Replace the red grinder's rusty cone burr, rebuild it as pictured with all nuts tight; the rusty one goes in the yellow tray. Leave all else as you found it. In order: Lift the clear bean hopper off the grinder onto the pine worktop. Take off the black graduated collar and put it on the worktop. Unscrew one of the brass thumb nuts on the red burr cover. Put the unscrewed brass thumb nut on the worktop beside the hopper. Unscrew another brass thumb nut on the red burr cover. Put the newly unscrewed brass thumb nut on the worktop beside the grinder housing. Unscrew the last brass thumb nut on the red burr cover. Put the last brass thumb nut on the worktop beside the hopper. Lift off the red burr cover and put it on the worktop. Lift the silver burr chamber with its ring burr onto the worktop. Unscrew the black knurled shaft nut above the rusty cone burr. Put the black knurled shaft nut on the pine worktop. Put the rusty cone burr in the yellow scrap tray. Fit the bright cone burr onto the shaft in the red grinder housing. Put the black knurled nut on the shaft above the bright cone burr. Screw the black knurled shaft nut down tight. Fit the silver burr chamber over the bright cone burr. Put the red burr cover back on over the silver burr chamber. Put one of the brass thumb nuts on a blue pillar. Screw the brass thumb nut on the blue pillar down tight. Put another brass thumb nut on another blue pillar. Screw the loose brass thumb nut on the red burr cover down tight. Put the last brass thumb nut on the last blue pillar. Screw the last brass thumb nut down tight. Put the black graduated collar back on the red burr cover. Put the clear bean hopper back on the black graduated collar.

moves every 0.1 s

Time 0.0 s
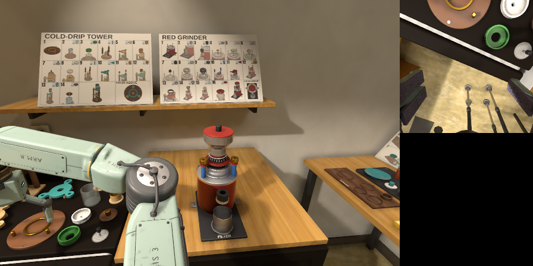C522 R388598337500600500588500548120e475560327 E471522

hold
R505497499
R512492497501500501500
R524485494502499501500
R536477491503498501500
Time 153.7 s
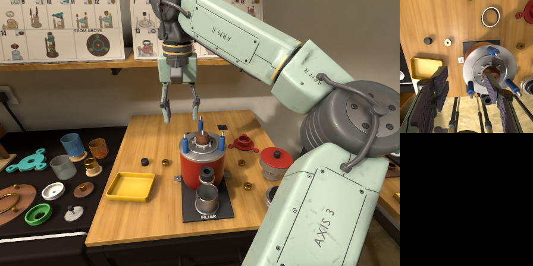C535 R489562360499600501600501504058e550535303 E499535

R537501489500495499500
R524501493499496499500
R512501497
R504501499
R500500500500500500500
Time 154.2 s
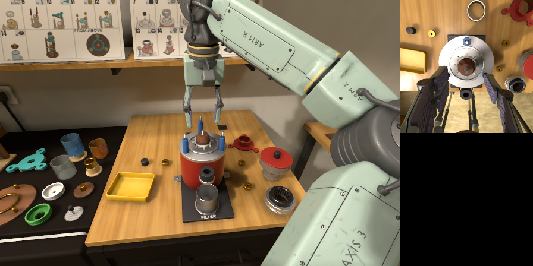C535 R501562357500600500599500510058e558538297 E499535

R500500500
R500501500500500500490
R500507500
R500514500
R500520500
R500524500
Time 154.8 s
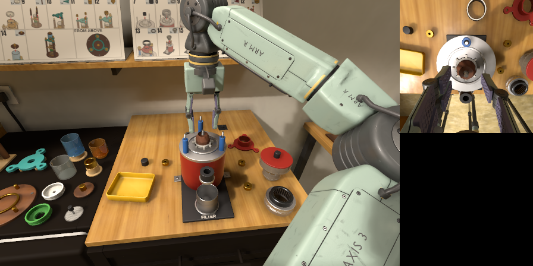C535 R501566357500600500599500510048e559541297 E499535

R500524500
R500521500
R500514500
R500508500
hold
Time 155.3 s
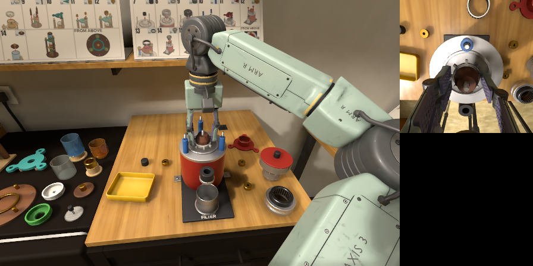C535 R501576357500600500599500510048e562545297 E499535

R500501500
R500500500500500500482
hold
hold
hold
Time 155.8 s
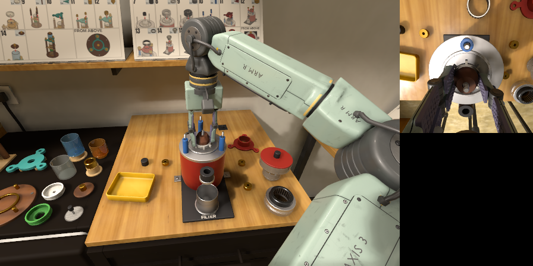C535 R501577357500600500599500510038e562546298 E499535

hold
hold
hold
R500500500500500500490
hold
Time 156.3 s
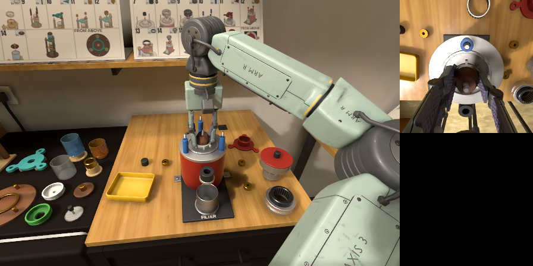C535 R501577357500600500599500510038e562545298 E499535

hold
hold
hold
R500492500
R500484500
R500476500e493486498
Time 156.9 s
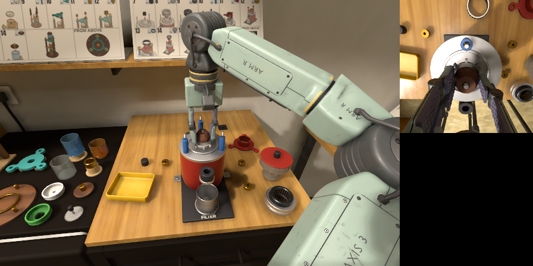C535 R501575356500600500599500510037e561544297 E499535

R500472500
R499474500
R500480500
R500489500
hold
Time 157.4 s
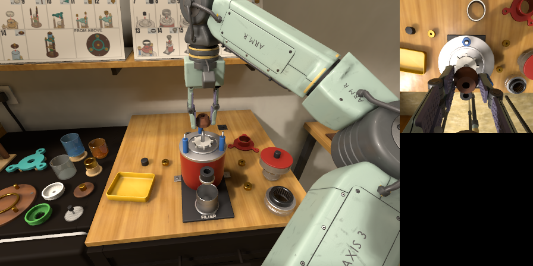C535 R501562357500600500599500510037e558538297 E499535

hold
hold
hold
R491500498
R479499495
R464499491
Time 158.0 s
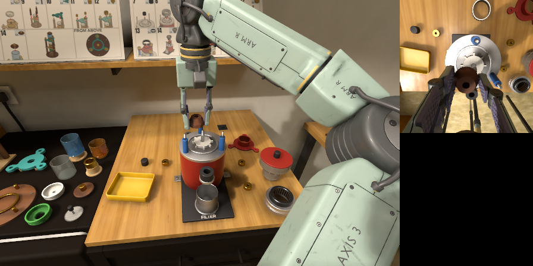C535 R495562355500600500599500510037e556538298 E499535

R453500488
R447503487e476489514
R445506487e474489514
R447512487e475501521
R448519487e475512527
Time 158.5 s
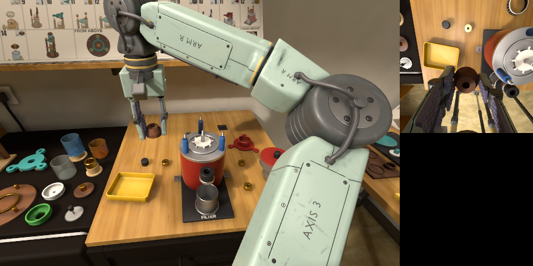C535 R467566349501600500599499510037e544534307 E499535

R454529489
R462537491
R470545493
R478550495
R487554497500501501500
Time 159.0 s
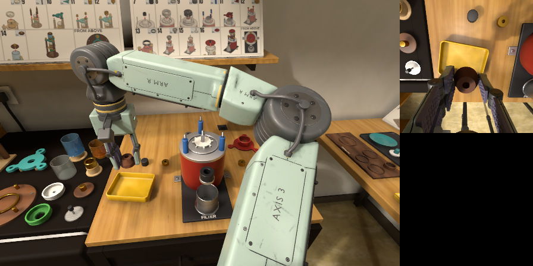C535 R450589344501600500599499510037e535542317 E499535

R494551498
R498539499
R499527500
R500513500
hold
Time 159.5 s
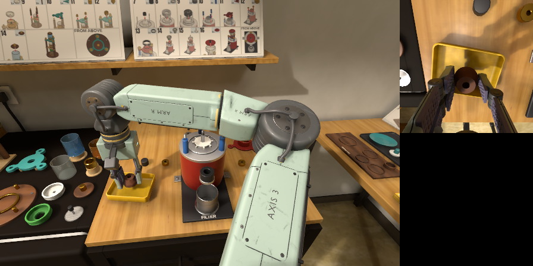C535 R449605344500600500600500510037e536550321 E499535

R501499500
hold
R500501500
R499508501
R499516501
